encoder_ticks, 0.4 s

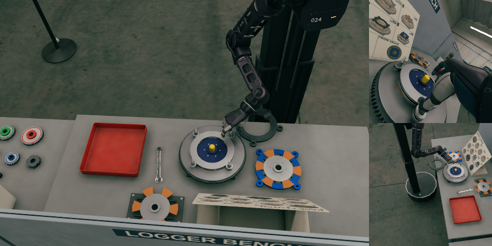R joints -25 20 -3 107 -47 -70 96, 306 -376 972, 23 -36 -91, 35 -84 42, 40, tips 13 2 101, 12 73 98, 5 36 62, -9 34 55, -18 33 50. Torso joints 930. Base. Camera 1069 -588 2170, -58 3 -81, 15 99 -7
1761,2277,2009,3264,1514,1251,3136,40,13,2,101,12,73,98,5,36,62,-9,34,55,-18,33,50,930,0,0,2048

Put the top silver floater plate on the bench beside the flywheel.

1761,2277,2009,3264,1514,1251,3136,19,14,18,91,14,62,91,5,36,62,-9,34,55,-18,33,49,930,0,0,2048
